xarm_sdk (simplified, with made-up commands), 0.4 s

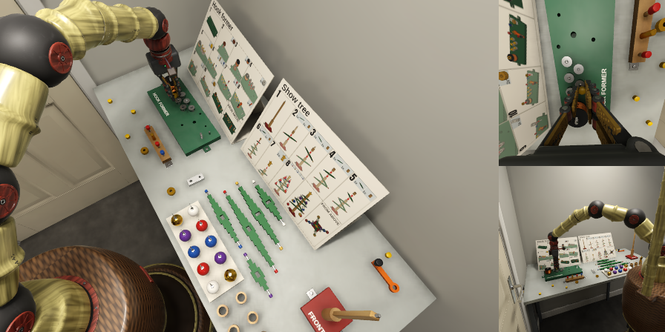R 645 430 74, 0 0 -100, -98 21 0, 14. Base. Camera 350 -272 877, 32 33 -89, 73 -69 1
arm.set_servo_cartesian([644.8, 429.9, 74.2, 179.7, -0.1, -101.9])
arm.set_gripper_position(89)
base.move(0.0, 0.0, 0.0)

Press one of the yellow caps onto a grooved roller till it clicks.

arm.set_servo_cartesian([649.3, 425.0, 68.7, 179.8, -0.3, -101.5])
arm.set_gripper_position(1)
base.move(0.0, -0.2, 0.0)
